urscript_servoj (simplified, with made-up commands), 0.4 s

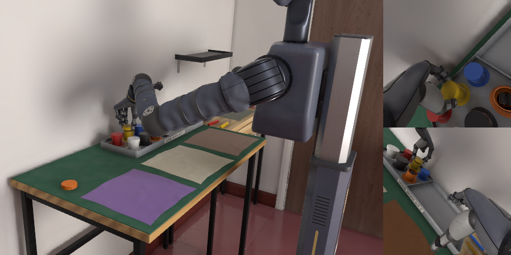R joints 70 83 -88 124 -133 27 -142, 496 -283 122, 27 12 -96, 87 41 29, 96, tips 15 -12 123, 21 106 124, 4 106 125, -13 107 122, -28 104 102. L joints 60 9 -57 70 32 -71 35, 674 3 75, -1 0 -100, -97 25 0, 37, tips 15 -20 124, 24 -71 125, 7 -72 126, -10 -43 56, -22 -42 51. Torso joints 651. Base. Camera -226 1129 541, 45 -84 -31, -87 -49 5
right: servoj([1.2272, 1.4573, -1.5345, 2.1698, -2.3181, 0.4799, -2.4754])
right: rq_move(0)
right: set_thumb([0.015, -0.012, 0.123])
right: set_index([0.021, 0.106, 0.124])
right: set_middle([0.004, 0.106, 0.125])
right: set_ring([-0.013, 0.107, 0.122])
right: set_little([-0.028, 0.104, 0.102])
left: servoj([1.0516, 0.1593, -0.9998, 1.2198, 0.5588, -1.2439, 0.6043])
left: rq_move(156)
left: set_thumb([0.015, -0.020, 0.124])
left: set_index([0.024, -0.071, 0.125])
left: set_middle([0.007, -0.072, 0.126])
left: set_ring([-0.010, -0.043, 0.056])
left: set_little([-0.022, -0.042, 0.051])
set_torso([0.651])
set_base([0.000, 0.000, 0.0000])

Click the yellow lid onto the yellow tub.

left: servoj([1.0463, 0.1600, -1.0018, 1.2218, 0.5512, -1.2370, 0.6079])
left: rq_move(197)
left: set_thumb([0.019, -0.059, 0.110])
left: set_index([0.021, -0.049, 0.118])
left: set_middle([0.006, -0.054, 0.119])
left: set_little([-0.021, -0.042, 0.051])
set_base([0.000, 0.000, -0.0003])
